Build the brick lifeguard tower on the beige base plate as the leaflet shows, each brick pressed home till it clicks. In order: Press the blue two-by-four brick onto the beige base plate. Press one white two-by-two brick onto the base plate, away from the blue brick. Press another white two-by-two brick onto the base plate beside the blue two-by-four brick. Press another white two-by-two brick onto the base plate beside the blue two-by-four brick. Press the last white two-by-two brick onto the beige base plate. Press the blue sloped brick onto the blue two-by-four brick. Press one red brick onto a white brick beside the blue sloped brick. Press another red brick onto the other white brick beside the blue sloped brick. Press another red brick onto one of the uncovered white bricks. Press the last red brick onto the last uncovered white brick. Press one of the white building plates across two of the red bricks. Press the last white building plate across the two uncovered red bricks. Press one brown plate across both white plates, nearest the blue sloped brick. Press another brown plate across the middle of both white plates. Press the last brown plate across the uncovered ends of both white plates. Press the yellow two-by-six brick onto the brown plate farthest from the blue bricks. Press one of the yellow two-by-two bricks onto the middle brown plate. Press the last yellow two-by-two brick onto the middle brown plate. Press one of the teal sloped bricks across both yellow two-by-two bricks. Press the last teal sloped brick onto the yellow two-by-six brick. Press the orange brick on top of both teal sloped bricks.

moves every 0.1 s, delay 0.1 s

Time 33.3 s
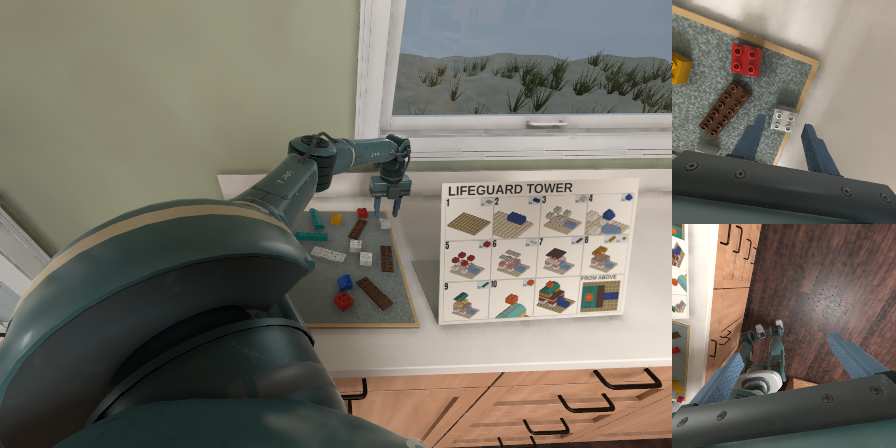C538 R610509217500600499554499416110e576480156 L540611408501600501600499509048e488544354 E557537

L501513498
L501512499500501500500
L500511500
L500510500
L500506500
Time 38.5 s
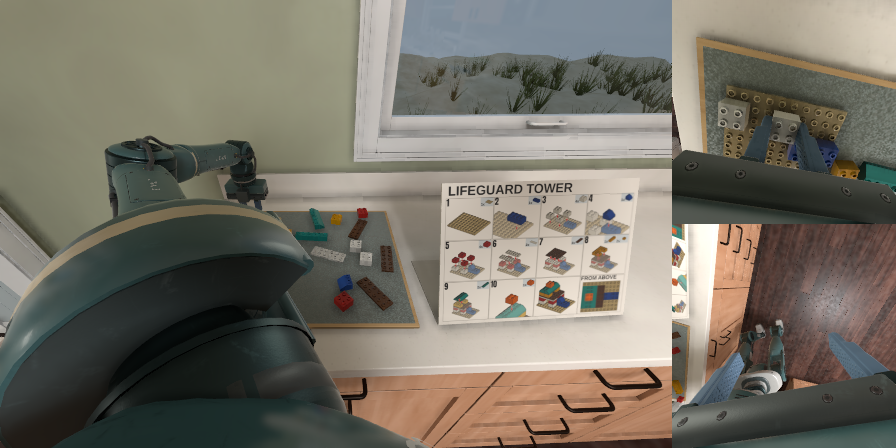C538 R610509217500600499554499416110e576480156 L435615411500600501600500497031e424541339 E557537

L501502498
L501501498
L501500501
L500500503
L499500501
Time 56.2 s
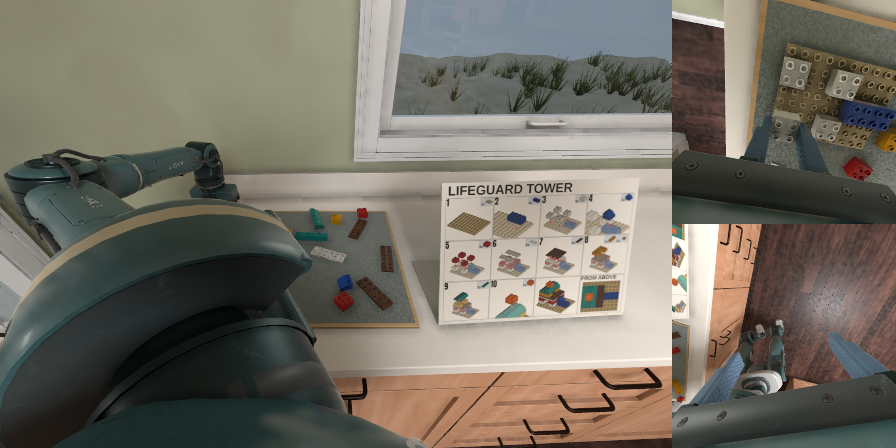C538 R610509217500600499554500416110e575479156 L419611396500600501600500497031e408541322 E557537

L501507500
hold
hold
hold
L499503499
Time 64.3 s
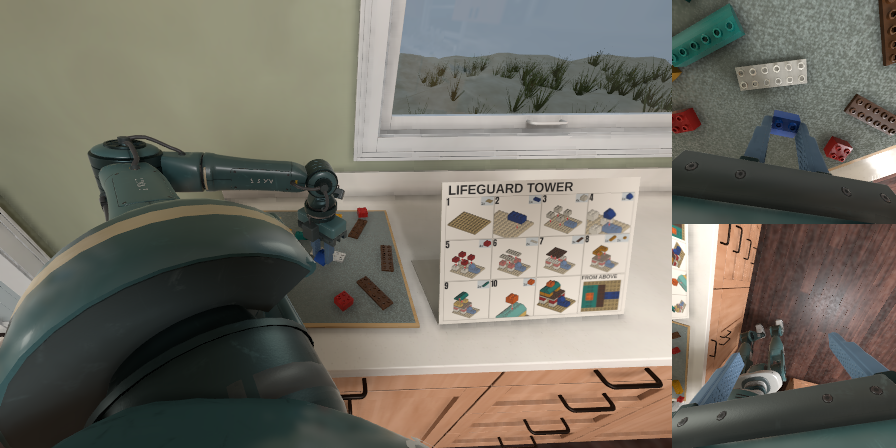C538 R610508217500600499554500416110e575479156 L490609362501600500583500444031e419540334 E557537

L474500522500466501500e490500491
L474500523500466501500e492500492
L474500523501466500500e493500493
L473500523501465500500e493500494
L474500522500466500500e495501495
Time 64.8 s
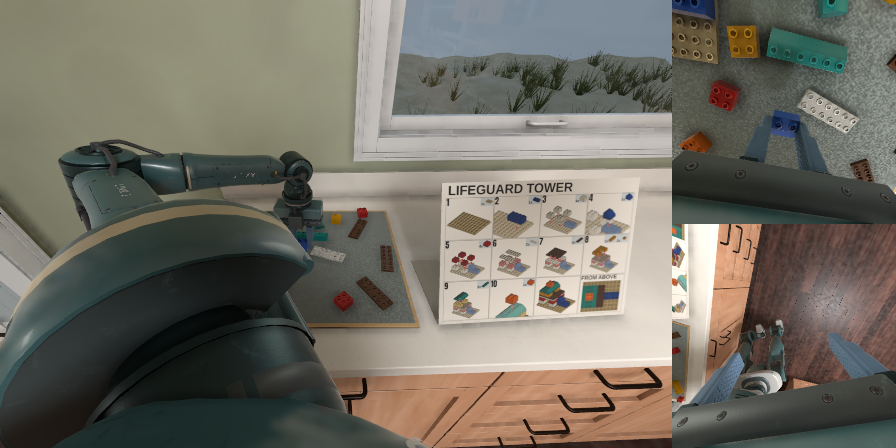C538 R610509217500600499554499416110e575479156 L477609373500600500600500497031e416540331 E557537

L474500522500466500500e496501496
L474500522500466500500e497500497
L474500522501465501500e499500498
L474500522501466501500e500501500
L473500523501466500500e502502500
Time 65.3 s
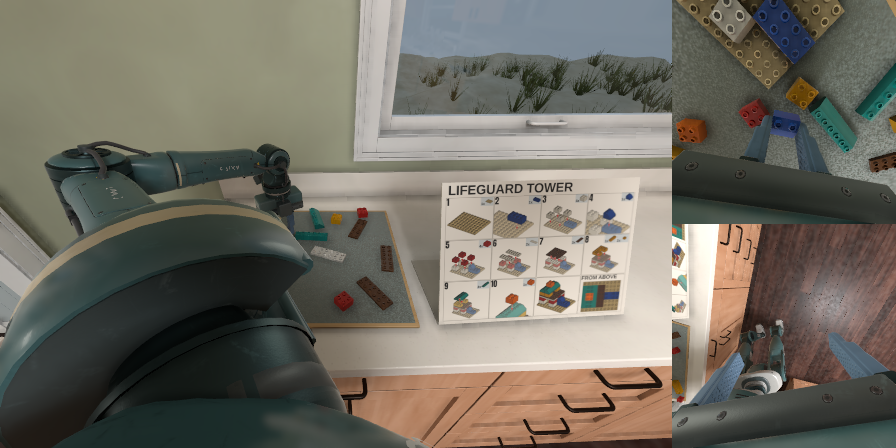C538 R610508217500600499554500416110e575479156 L462609386500600500578500562031e414540329 E557537

L474500523500466500500e503502502
L474500522500465500500
L475500522501466500500
L476500521501469501500
L479500518501472501500
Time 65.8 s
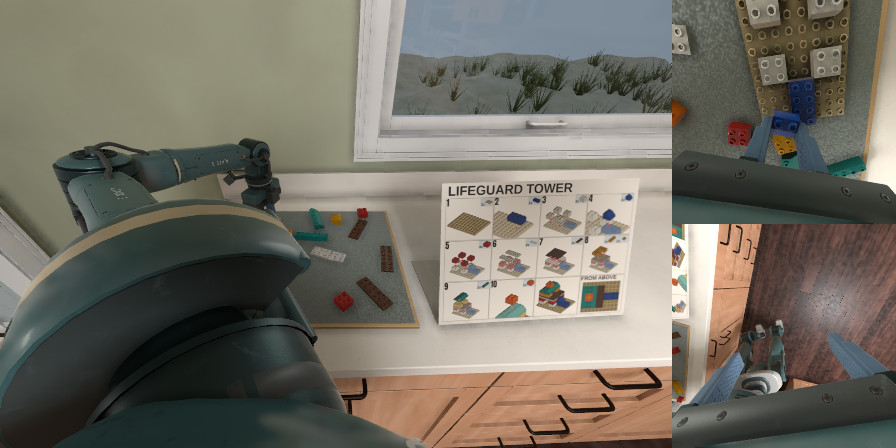C538 R610509217500600499554499416110e575479156 L448609398501600501527499596031e416541331 E557537

L486500512500481500500
L492500507500490500500
L496500503
hold
L500500500500500500500
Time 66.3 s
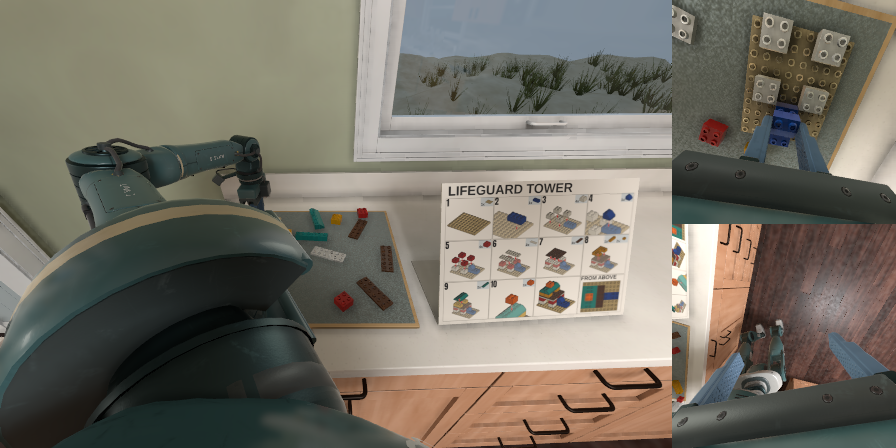C538 R610509217500600499554499416110e575479156 L443609402501600501503499600031e417541332 E557537

hold
hold
L499502500
L498505500
L499506500
L500505500
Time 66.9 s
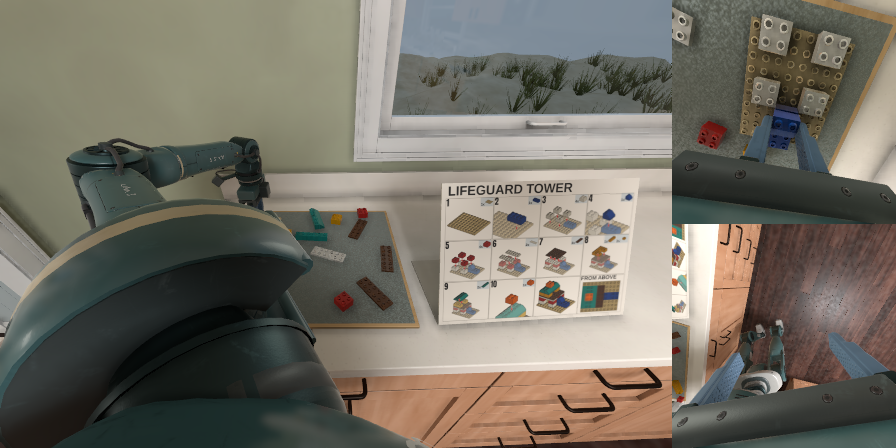C538 R610509217500600499554499416110e575479156 L442611402501600501503499600031e417540332 E557537

L502502500
L502501500
L501501501
L499501502
L498500500
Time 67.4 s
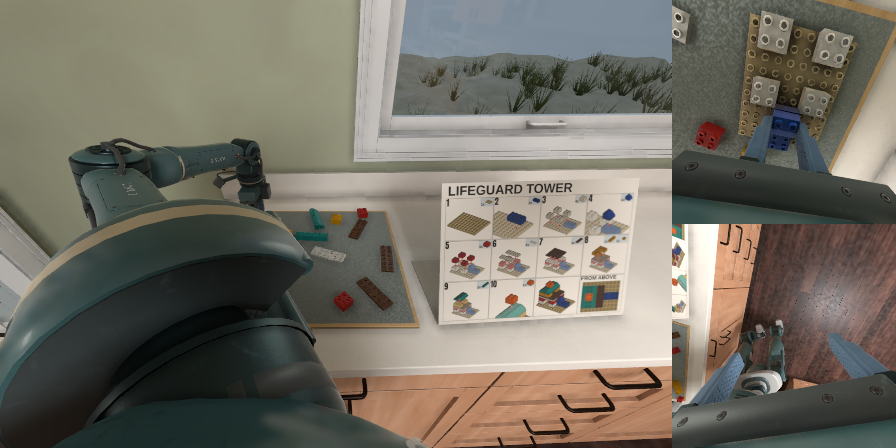C538 R610509217500600499554499416110e575479156 L443611403501600501503499600031e418541333 E557537

L499501497
L500505498
L500510500
hold
hold
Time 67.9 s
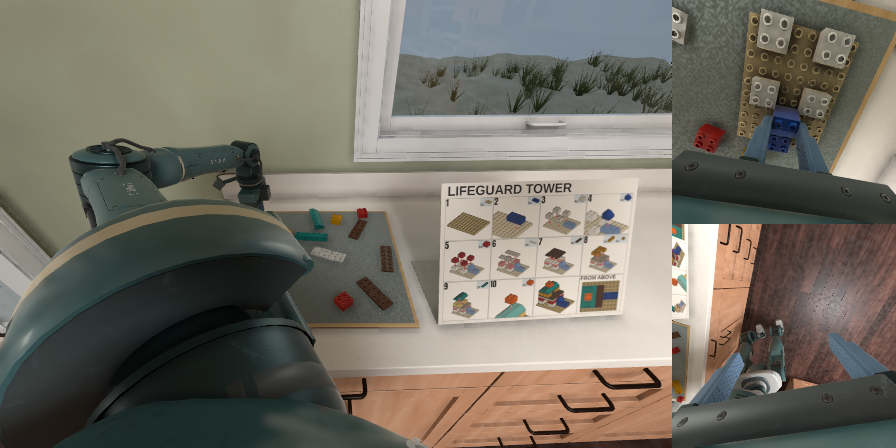C538 R610509217500600500554500416110e575479156 L442612403501600501503499600031e417540333 E557537

hold
L500503500e500504499
L500500500
L500499500
L500499500500500500510
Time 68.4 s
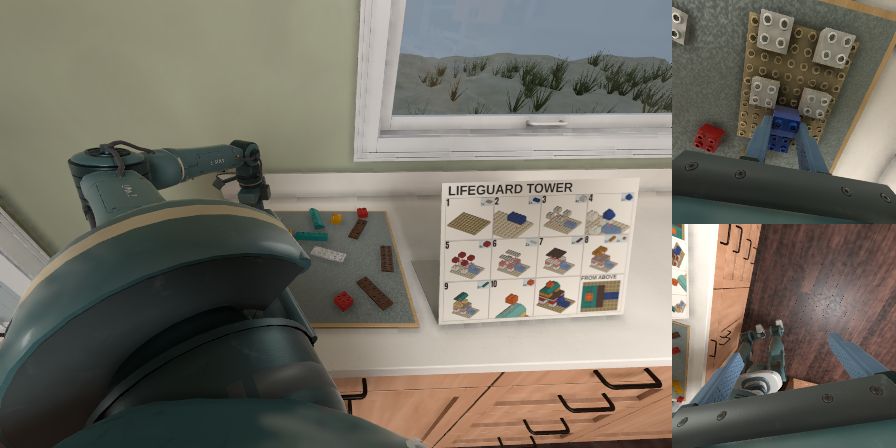C538 R610509217500600499554499416110e576479156 L443612402501600501503499600031e417541332 E557537

hold
hold
hold
hold
hold
L500494500
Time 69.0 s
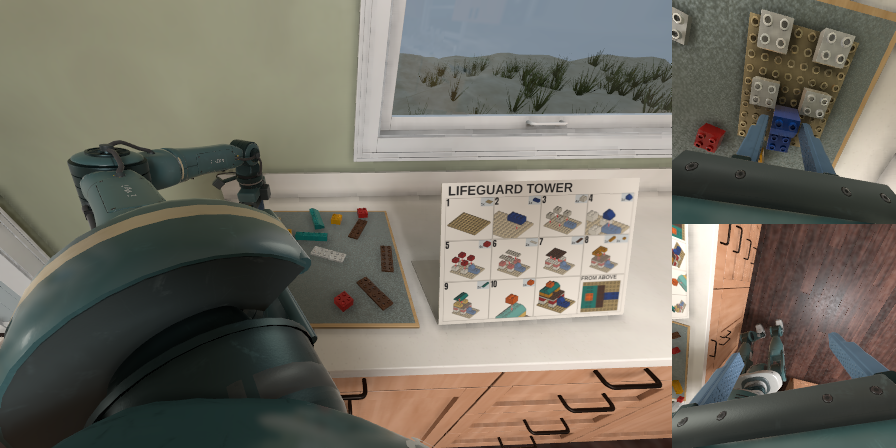C538 R610509217500600499554499416110e575479156 L443612402501600501503499600041e417541332 E557537

L501487500
L501481498
L504480495500501500507
L513487486500505500500
L524495475500509500500e492501489
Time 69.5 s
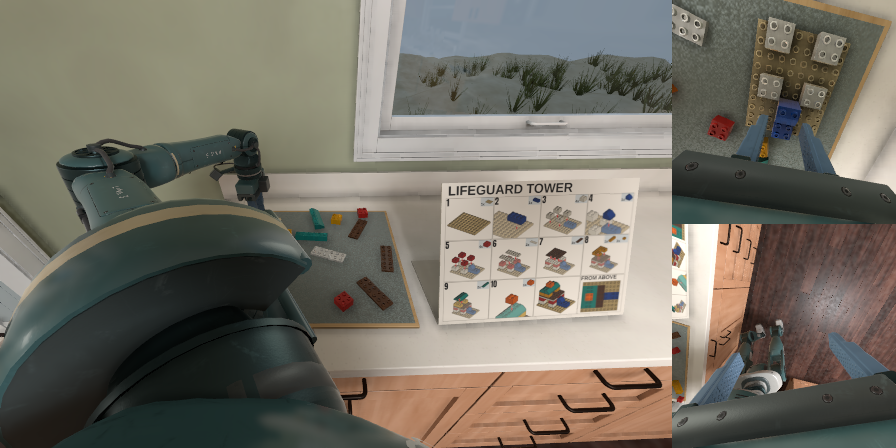C538 R610509217500600499554499416110e575479156 L444604401501600501504499600046e416540331 E557537

L534500464500513500500e489502487
L541500457500516500500e490501488
L544500453499517500500e493499492
L545500451499518500500e497499496
L546501452499518499500e500499501
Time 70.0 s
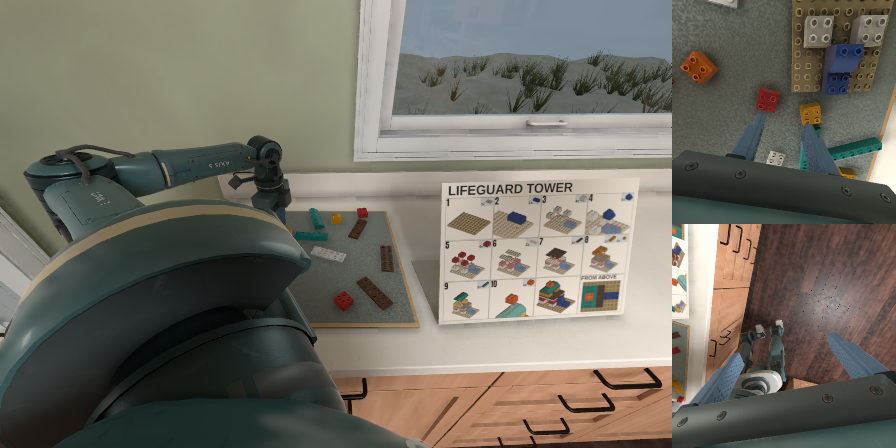C538 R610509217500600499554499416110e575479156 L466603377500600501533499594048e411540325 E557537

L546501452499517499500e504499506
L546502452499517500500e509499512
L546504451500518500500e514499518
L545508452500518500500e520500523
L544511453499517500500e527500527
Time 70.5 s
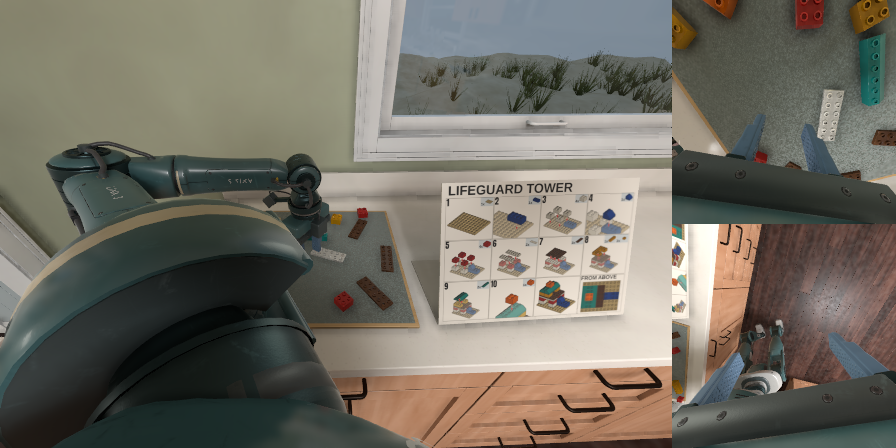C538 R610509217500600499554499416110e575479156 L487605354501600502559498581048e414540329 E557537

L541513456499516500500e532501529
L537512461499514499500e534502528
L525509473500510499500
L513505485500505500500
L505502494
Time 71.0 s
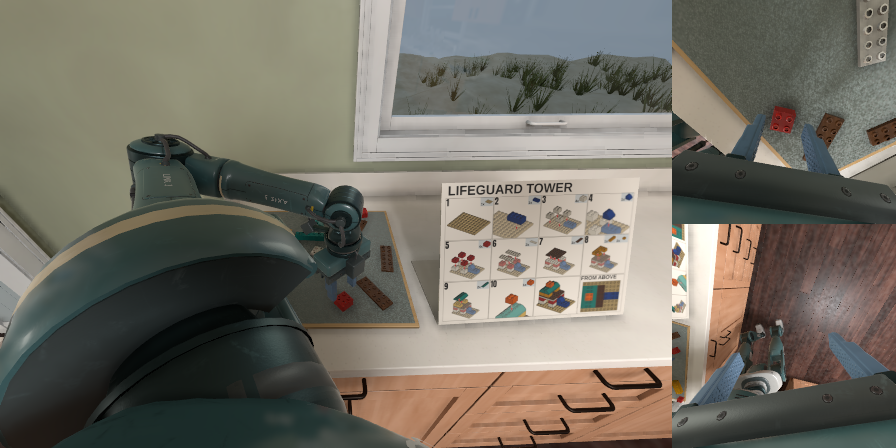C538 R610509217500600499554499416110e575479156 L505610334501600501576499564048e431541344 E557537

L502501499
hold
hold
L499506501
L499512501499500500500
L499514501
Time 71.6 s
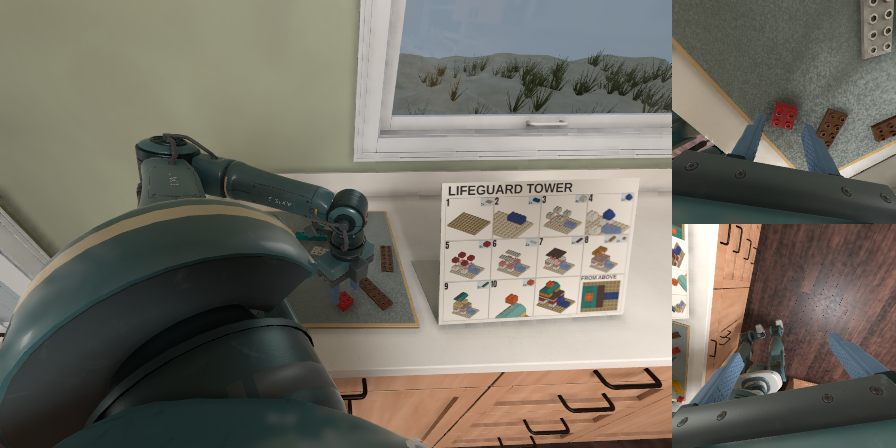C538 R610509217500600499554499416110e575479156 L505612334501600501576499564048e432541344 E557537

L500512500
L500511500
L500509500
L500505500
hold
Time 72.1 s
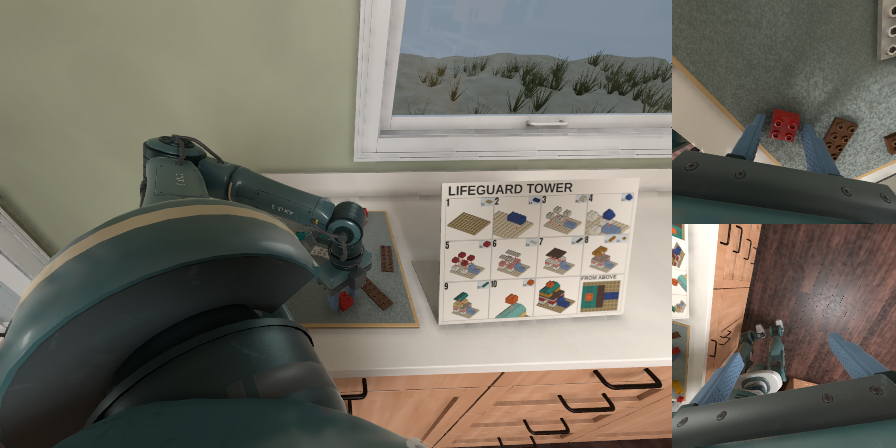C538 R610509217500600499554499416110e575479156 L505618334501600500577500564048e433542345 E557537

hold
L500500500500500500460
L500500500500500500460
L500500500500500500460
L500500500500500500462
hold
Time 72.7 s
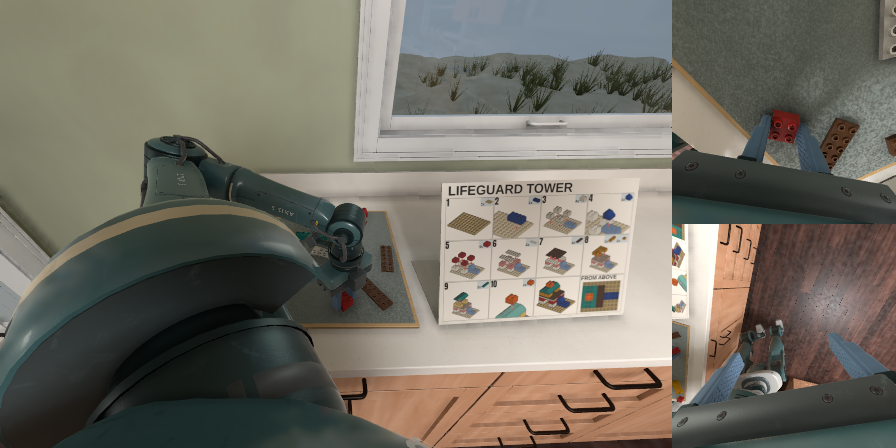C538 R610509217500600499554499416110e575479156 L505618334501600500577499564031e433542345 E557537

hold
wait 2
L497496503500501500500
L491490507500503500500
L479481517500506499500
L467475527500509500500e461495471
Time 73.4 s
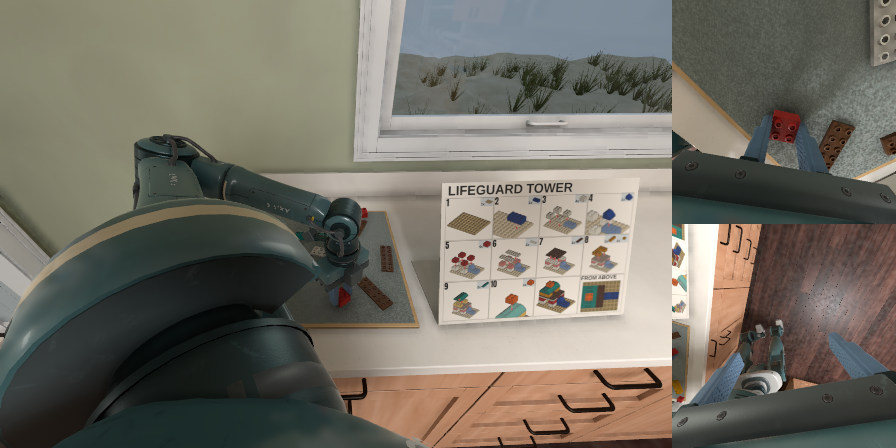C538 R610509217500600499554499416110e575479156 L501614338501600500579499561031e427540341 E557537

L458474536500512500500e459497465
L454479539500514500500e464500464
L451487541500515501500e472499468
L451496541500515501500e479498474
L451499541500514500500e486499480
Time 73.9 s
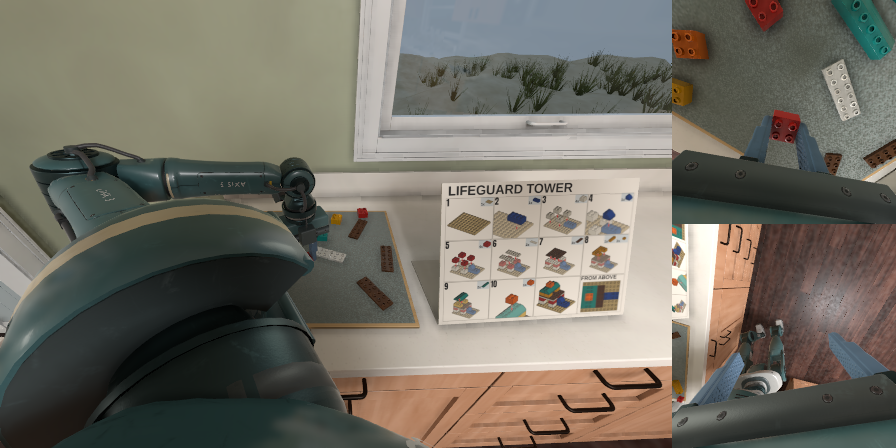C538 R610509217500600499554500416110e575479156 L480605356501600500591499542031e412540327 E557537

L451500541501514500500e489501484
L451500541501515501500
L451500541501515501500
L452500541501515500500e499500499
L453500541501514500500e503503505
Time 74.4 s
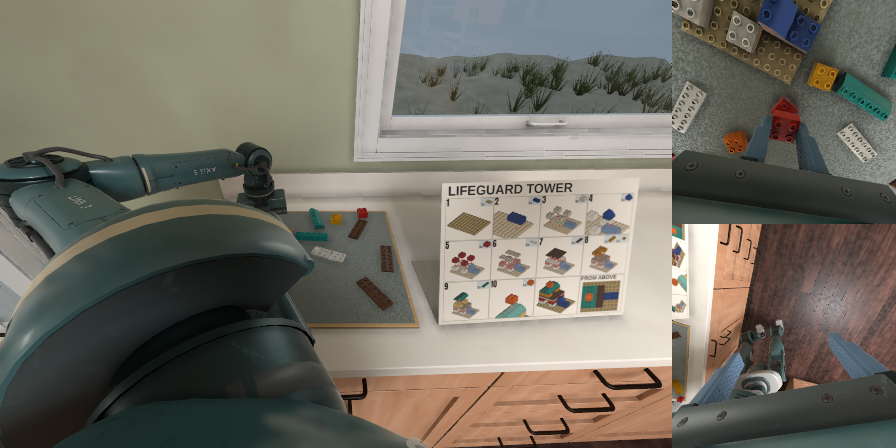C538 R610509217500600499554500416110e575479156 L451605380501600500599499515031e407539319 E557537

L456501538500513501500e506503510
L462501533501512501500
L474500523501509500500
L486500513501505500500
hold
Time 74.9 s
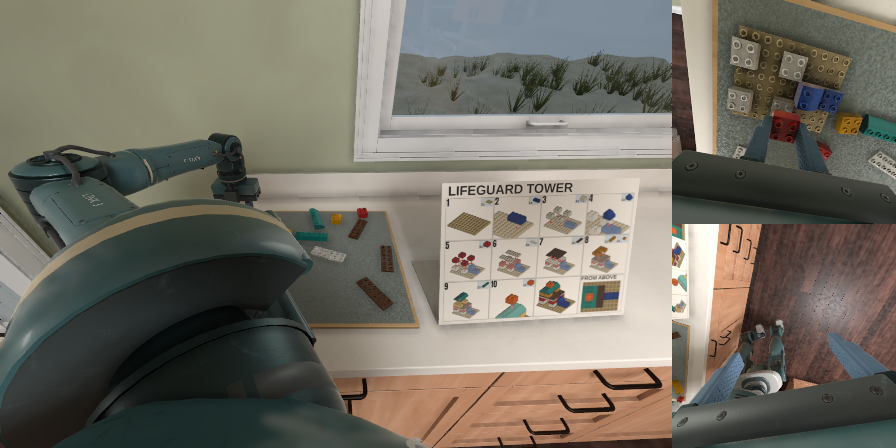C538 R610509217500600499554500416110e575479156 L434605394501600501600499498031e410540323 E557537

hold
L501500500
hold
L500501500
L499505500
L499509499
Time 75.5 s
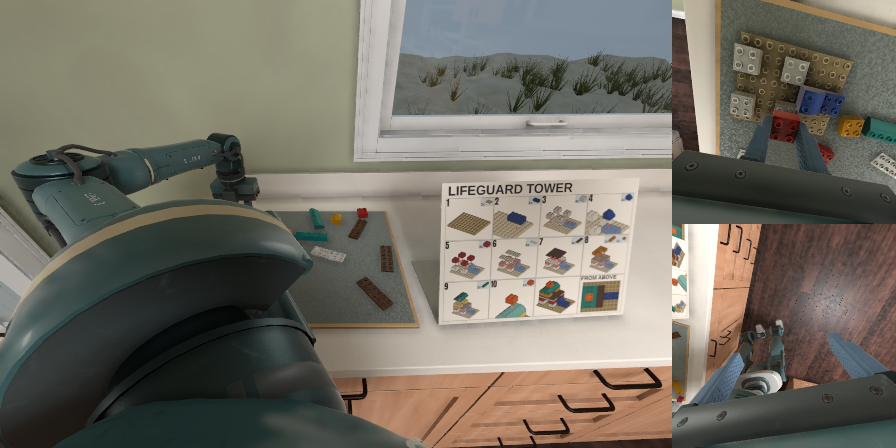C538 R610509217500600499554499416110e575479156 L434606395501600501600499497031e410540323 E557537

L499512499
L500512499
L500509500
L501505500
L502503501500500501500
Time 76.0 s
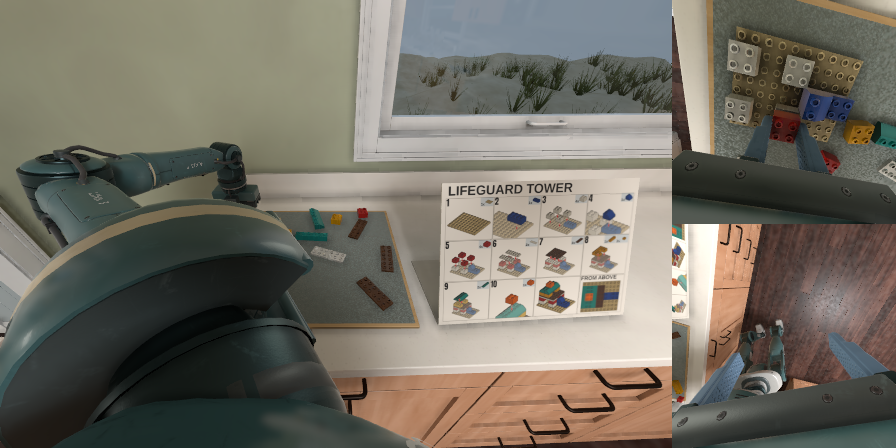C538 R610509217500600499554499416110e575479156 L434611395501600501600499497031e410540324 E557537

L502501502
L500500502
L497500500
L498500498
L501501497
